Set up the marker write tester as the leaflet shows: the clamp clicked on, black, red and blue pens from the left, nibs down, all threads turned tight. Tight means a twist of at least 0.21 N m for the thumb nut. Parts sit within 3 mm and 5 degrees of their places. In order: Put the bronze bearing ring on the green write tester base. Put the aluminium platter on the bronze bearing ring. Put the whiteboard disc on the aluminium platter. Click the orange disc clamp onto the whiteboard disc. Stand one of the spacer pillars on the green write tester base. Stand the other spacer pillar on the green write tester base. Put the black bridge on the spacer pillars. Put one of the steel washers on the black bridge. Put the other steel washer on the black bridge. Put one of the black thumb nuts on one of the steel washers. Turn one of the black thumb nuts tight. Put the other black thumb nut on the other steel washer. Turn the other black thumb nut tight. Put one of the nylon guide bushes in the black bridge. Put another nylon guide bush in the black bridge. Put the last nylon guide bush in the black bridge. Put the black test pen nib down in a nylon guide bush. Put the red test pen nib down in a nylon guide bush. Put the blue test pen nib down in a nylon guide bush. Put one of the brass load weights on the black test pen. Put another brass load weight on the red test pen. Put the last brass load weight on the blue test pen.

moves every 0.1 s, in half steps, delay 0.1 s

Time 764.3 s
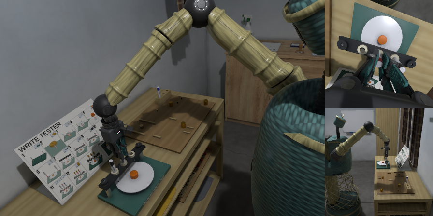C532 R436661425501600499449500414012e528540467

hold
R502502501500500500519
hold
hold
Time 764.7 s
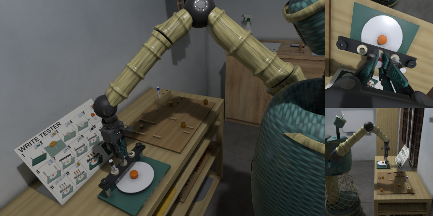C532 R436661425501600499449500414017e529540467

hold
R500494500
R500486500
R501472498
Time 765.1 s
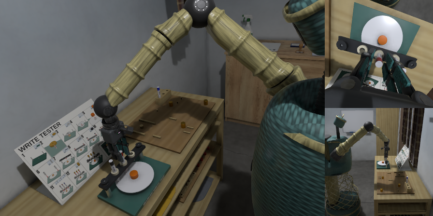C532 R436661425501600499449500414031e529540467

R501454498
R504444518
R511446553e538484535
R518458581e545490555
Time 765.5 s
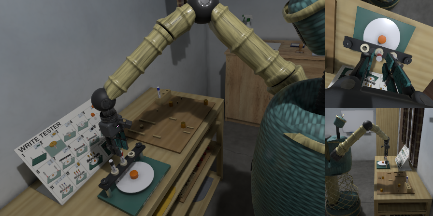C532 R437651428501600500449500414031e535535469

R523472601e548496560
R526484606e548500560
R526490606e544504559
R525494608e543506557
